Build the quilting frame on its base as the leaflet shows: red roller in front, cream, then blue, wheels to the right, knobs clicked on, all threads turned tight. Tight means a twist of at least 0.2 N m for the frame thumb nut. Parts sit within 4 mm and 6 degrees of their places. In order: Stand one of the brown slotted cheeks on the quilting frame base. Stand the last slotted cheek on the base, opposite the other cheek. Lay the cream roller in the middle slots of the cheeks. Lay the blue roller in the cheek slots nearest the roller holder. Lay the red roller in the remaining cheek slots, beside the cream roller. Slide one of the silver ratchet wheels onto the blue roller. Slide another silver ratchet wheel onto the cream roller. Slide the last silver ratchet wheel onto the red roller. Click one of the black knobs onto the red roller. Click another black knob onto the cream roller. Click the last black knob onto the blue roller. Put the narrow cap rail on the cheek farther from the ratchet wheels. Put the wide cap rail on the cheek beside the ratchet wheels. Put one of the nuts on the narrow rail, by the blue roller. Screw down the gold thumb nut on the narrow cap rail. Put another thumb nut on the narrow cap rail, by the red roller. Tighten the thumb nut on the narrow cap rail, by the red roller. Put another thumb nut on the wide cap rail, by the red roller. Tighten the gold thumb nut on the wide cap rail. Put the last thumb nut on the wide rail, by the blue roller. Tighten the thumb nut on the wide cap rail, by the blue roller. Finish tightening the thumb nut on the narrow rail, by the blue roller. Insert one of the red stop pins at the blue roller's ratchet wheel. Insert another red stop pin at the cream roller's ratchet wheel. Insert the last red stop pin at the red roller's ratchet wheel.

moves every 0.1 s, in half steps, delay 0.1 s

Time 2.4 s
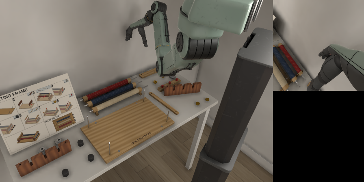C539 R508673587500600500417500556115t519487648i527625649m505626650r484626645e545663502

hold
B496500500
B487500500
B475500501
B464500501
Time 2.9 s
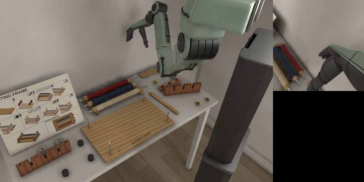C539 R510673585500600500417500556115t519487648i527625649m505626650r484626645e547663501

B455500501
B449500501
B447500502
B448500502
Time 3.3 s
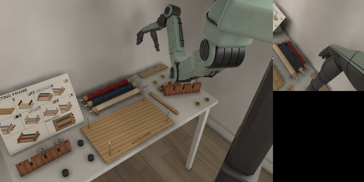C539 R530673571500600500417500556115t519487648i527625649m505626650r484626645e567663487

B451500502
B458500501
B467500501
R496502502 B479500501
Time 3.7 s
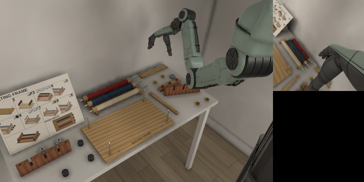C539 R544672561500600500417500556115t519487648i527625649m505626650r484626645e580663478

hold
hold
hold
hold
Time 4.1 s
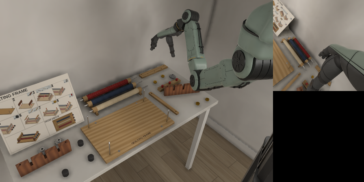C539 R545673559500600500417500556115t519487648i527625649m505626650r484626645e584663475

hold
hold
hold
hold
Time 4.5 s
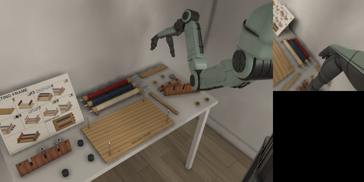C539 R546672559500600500417500556115t519487648i527625649m505626650r484626645e584663475

R512520506498506500500t500502501i500498501m500498500r500498500
R530538507498512502500t500505501i500495501m500495500r500495500
R546556508498518504500t500508501i500492501m500492500r500492500
R554566510498522506500t500510500i500491500m500490500r500490500
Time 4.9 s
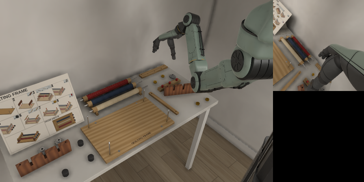C539 R550678560499600499420500561112t520491648i527621650m505622650r484623645e585664474

R556576512496524506500t500510500i500490500m500489500r500489500
R557580514496524504500t500510500i500490500m500489500r500489500
R559580516498526504500t500510500i500490500m500489500r500489500
R561578514498526504500t500511500i500489500m500489500r500489500
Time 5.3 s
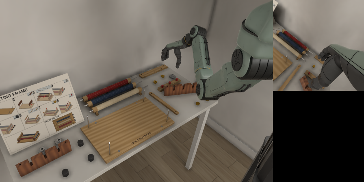C539 R562695563494600496433499574086t520503649i527608650m505609650r484609645e591670467

R561578514498526504500t500512500i500490500m500489500r500489500
R557578514498526506500t500511500i500489500m500489500r500489500
R557582514498526506500t500510500i500489500m500489500r500489500
R557580516500526506500t500509500i500490500m500490500r500494500
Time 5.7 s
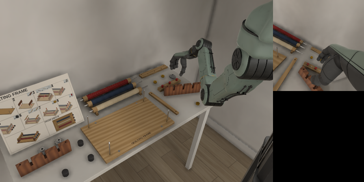C539 R575713566489599495449498586059t520517649i527595650m505595650r484595645e596674462

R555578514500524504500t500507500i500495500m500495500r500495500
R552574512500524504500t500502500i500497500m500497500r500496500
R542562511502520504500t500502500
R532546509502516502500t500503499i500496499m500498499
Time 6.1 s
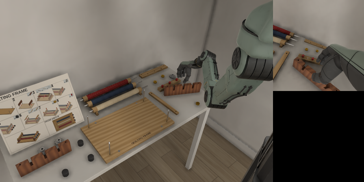C539 R588731570483599497467497594045t520524649i527587650m505588650r484588645e601676459

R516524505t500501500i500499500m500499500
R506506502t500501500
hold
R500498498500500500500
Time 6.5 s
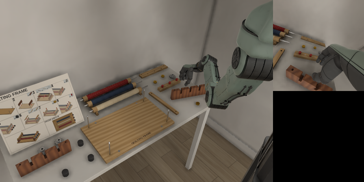C539 R590735571483599498471497596042t520526649i527586650m505587650r484587645e602676459

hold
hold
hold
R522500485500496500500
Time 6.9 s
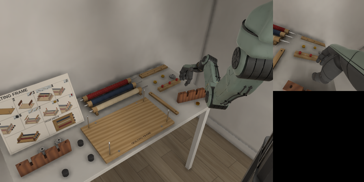C539 R590734571483598498471497596042t520526649i527586650m505587650r484587645e602676459

R545500468500492500500
R565500456500488500500
R574500449500486500500
R568500454500486500500
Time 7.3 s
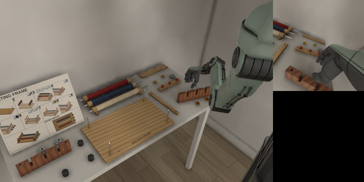C539 R603734562483599497463496593042t520526649i527586650m505587650r484587645e607679454

R553500464498490500500
R529500481498494500500
R508500494
hold
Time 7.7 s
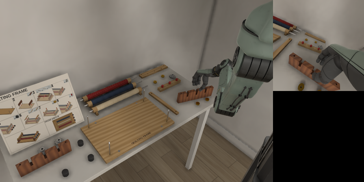C539 R611734557483599496458496591042t520526649i527586650m505587650r484587645e610679452

hold
R500516500
R500534500
R498540500
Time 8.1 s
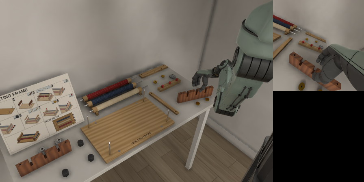C539 R610738557483599496458497591042t520526649i527586650m505587650r484587645e610679452

R498540502
R498540500
R498540500
R498540500
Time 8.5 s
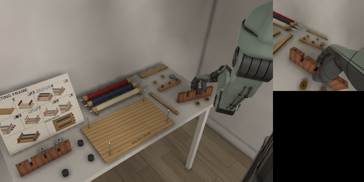C539 R610747557483598495458497591042t520526649i527586650m505587650r484587645e610678454

R498536500500500500500
R500520500
hold
R500500500
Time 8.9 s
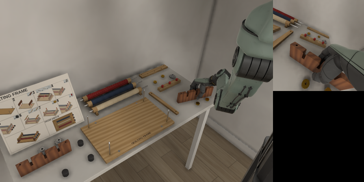C539 R610752557483598495458497591042t520526649i527586650m505587650r484587645e611677455

hold
Rt500501500i500497500m500498500r500498500
Rt500505500i500494500m500495500r500495500
Rt500508500i500491500m500492500r500492500
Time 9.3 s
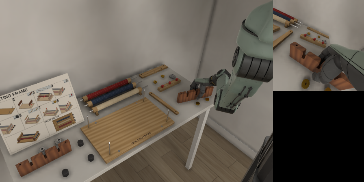C539 R610752557483598495458497591040t520526649i527585650m505586650r484586645e611677455

Rt500510500i500489500m500490500r500490500
Rt500511500i500493500m500490500r500490500
Rt500503500m500495500r500495500
Rt500499500i500497499m500500499r500496500
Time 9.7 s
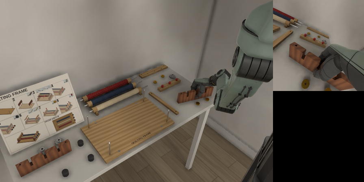C539 R610752557483598495458497591019t520536649i527575651m505574650r484575646e611677455

Rt501512496i500489497m500498498r500495500
Rt502526491i500483494m500494497
Rt504534486i499479492m500491497
R500494500500502500500i499479492r500494498
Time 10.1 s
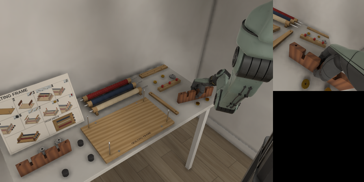C539 R610752557483598495458497591017t520537648i528573650m505573648r484571646e611677455

R500476498500504500500t503532487i499478492m501492497
R496456498500508500500t503530488
R480450491500516500500t502528489i499479492
R461454479500524500500t501525491i499482494m500494498r501495498
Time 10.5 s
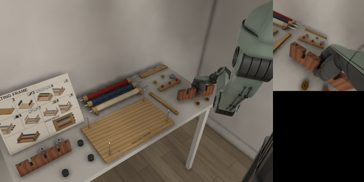C539 R609746557483598496463497593016t520538648i527574650m506572649r483570646e609679452

R445458468500530500500t501522492i499484494m500495498
R433462462500532500500t501520494i500485495m500496499r501496499
R425466459500534500500t500519494r501497499
R418466457500536500500t500518494i500486495
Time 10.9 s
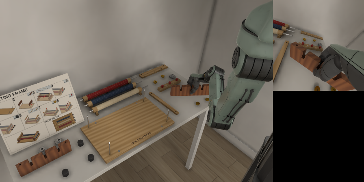C539 R596737550483599501486497599016t520537648i527574650m505572649r484569646e601687438

R416466457500538502500m500497499r500497499
R416464457500538502500t500518495i499487496
R416464455498538500500t500520494i499487496
R416464457498536500500t501521493i499486495m500496498r500496498
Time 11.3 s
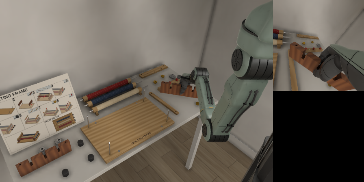C539 R578730540484598506515496599017t520537648i527573650m505572649r484570646e593691423

R416464457498536502500
R416466457498538502500t500520493i500486495
R416466457498538500500r501498499
R414464457498536500500
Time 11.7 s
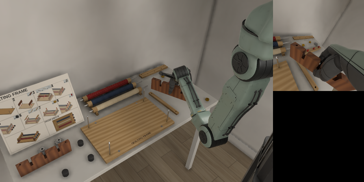C539 R560722530486598511543497590016t520537648i527573650m505572649r483569645e589692418

R416466457498536500500t500522493i500486495
R419470459498536500500
R435486468498532500500
R459508481496526502500
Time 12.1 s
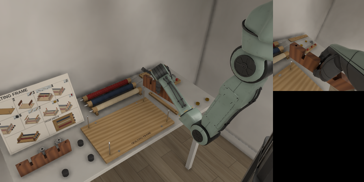C539 R541715520490598516568495573016t520537648i527573650m505572649r484570645e579690422

R482522493496518502500
R496520498
R500514498498502500500
hold
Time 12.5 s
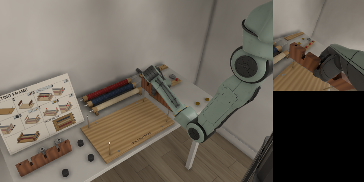C539 R539719519490598515574497567016t520537648i527573650m505572649r484570645e577689423

hold
hold
hold
R502506502
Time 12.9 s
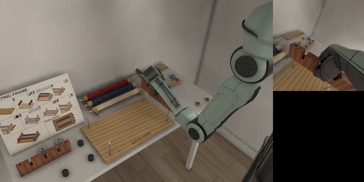C539 R539720519490598515574497567016t520537648i527573650m505572649r484570645e577689424

R504512504502498500500
R502514502
R500512500
R500512500
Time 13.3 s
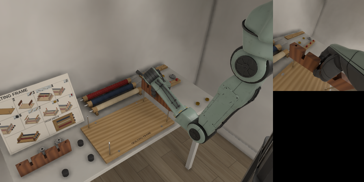C539 R539722520490598515574497567016t520537648i527573650m505572649r484570645e578690423

R500512498
hold
R500500500
hold
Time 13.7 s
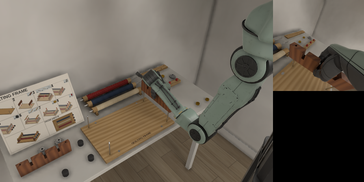C539 R539725520490598515574497567016t520537648i527573650m505572649r484570645e578690422

hold
R500522500
R500546500
R502560498
R500562500
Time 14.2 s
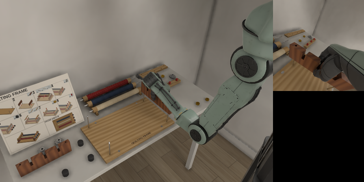C539 R539730520490598515574497567016t520537648i527573650m505572649r484570645e579690422

R500560500
R500554498
R502546498
R502534500
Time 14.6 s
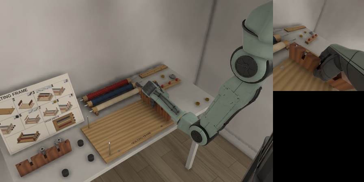C539 R539743520490598515574497567016t520537648i527573650m505572649r484570645e580690421

R500518500
hold
hold
Rt500517495i500489497r500498499
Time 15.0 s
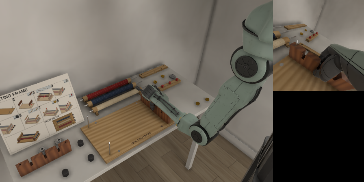C539 R539748520490598516574497567016t520537648i527573650m505572649r484570645e580690421

Rt500506499i500496499m500499500r500499500
Rt500499500i500501500m500501500r500501500
hold
Rt500499500i500501500m500501500r500501500
Ri500501500m500501500r500501500
Rt500497500i500503500m500503500r500503500
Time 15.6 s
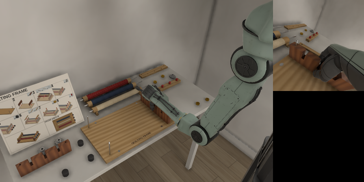C539 R539748520490598515574497567020t520535649i527575651m505573649r484571646e580690421

Rt500493499i500509499m500508500r500509500
Rt500490500i500511500m500511501r500514500
R500500500t500493500i500509500m500510501
Ri500504500r500508500
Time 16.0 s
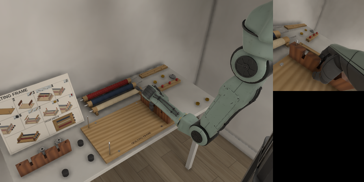C539 R539748520490598515574497567037t520527648i528585650m505583649r484582646e580690421

hold
R500496500
R500478500
R500458500
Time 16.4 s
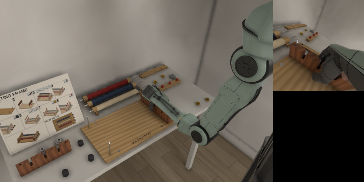C539 R539747520490598515574497567042t520525648i528587650m505586650r484587646e580690421

R500448500
R500448500
R498446498500496500500
R492444494500492500500
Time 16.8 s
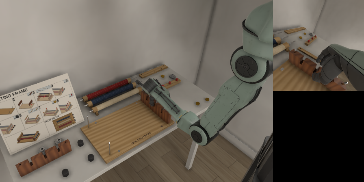C539 R539734520490598516573497568042t520525648i528587650m505586650r484587646e580690421

R467450479500484498500
R439460462500478496500
R420468449500474494500
R412474445500472496500
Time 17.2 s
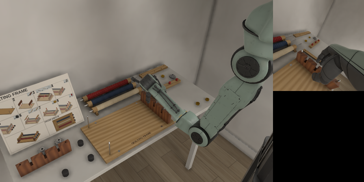C539 R527725512491599514562494579042t520525648i528587650m505586650r484587646e578690419

R410476445500472496500
R410476443500472496500
R410476443500472498500
R410476445500472498500
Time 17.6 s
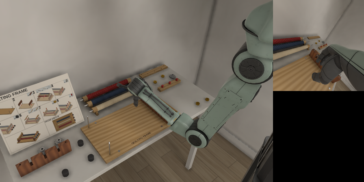C539 R508720499491599513543492590042t520525648i528587650m505586650r484587646e573690417

R408476443498474496500
R410478443498474496500
R410476445500472498500
R410476445500472498500
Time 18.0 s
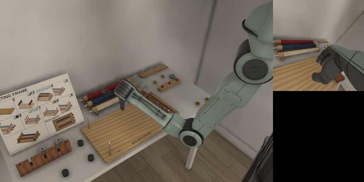C539 R490715488492599512527491596042t520525648i528587650m505586650r484587646e567688417

R410476443498472498500
R410474443498472498500
R410476443500472498500
R410476443502472498500
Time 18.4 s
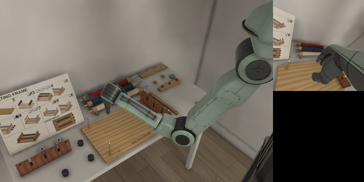C539 R470709475492599510505490599042t520525648i528587650m505586650r484587646e557685415

R412476443502474498500
R412474443502474498500
R410474443502472498500
R412476443502472500500
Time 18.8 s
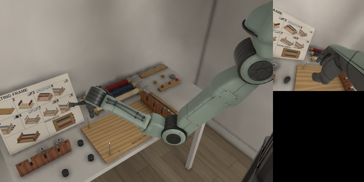C539 R448703460493599511482488598042t520525648i528587650m505586650r484587646e542678412

R412476443502472500500
R412476443502472498500
R410474443504472500500
R410474445504472500500
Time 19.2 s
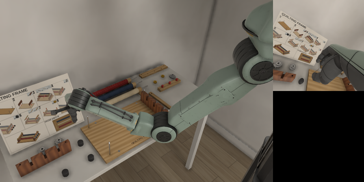C539 R431699449493599511464487592042t520525648i528587650m505586650r484587646e533673409

R412476443502472500500
R412476443502474500500
R414476445502474500500
R416476447502474500500
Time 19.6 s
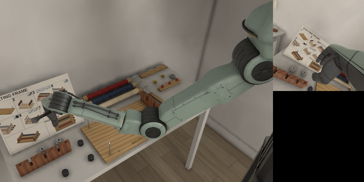C539 R411693436492599512446485583042t520525648i528587650m505586650r484587646e521663405

R430480456502478500500
R447484466500484500500
R471492483500490502500
R492496498
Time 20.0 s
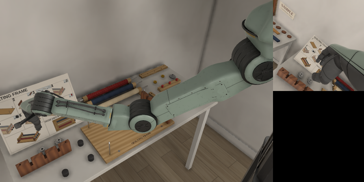C539 R397689427492599513434485574042t520525648i528587650m505586650r484587646e511651402

hold
hold
hold
hold
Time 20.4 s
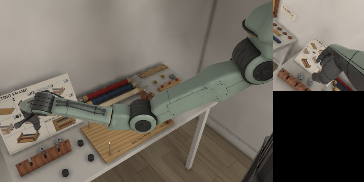C539 R397689427490599513433484573042t520525648i528587650m505586650r484587646e511651402

R500504500
R500510500e498508500
R500522500e498522500
R500534500e498534500
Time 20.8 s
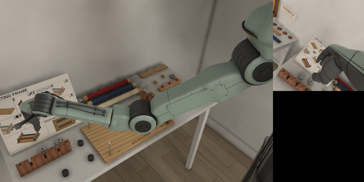C539 R397691427490599512433484573042t520525648i528587650m505586650r484587646e511651402

R500542500e500540500
R500550500e500540500
R500544500e500538500
R500536500e500538500
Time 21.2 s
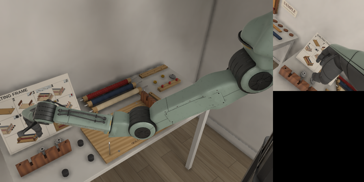C539 R397701427491599512433485573042t520525648i528587650m505586650r484587646e511660402

R500536502e498538500
R502538502e500538500
R500536500e500536500
R500536500e498536500
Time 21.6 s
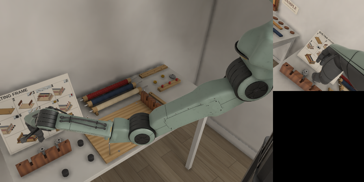C539 R397709427490599512433484573042t520525648i528587650m505586650r484587646e511668402

R500536500e498538500
R502538500e500538500
R500534500e498536500
R500536500e498536500
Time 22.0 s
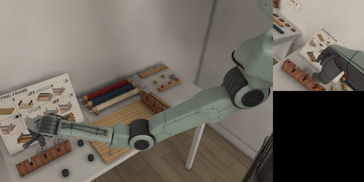C539 R397718427491599512433484573042t520525648i528587650m505586650r484587646e511676402

R500536500e498536500
R500536500e500536500
R500534500e498536500
R502536500e500538500
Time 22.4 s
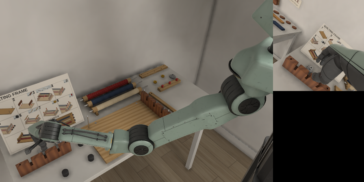C539 R397727427490599513433484573042t520525648i528587650m505586650r484587646e511686402

R502536500e500536500
R500532500e498534500
R500524500e496534500
R500514500e496526500
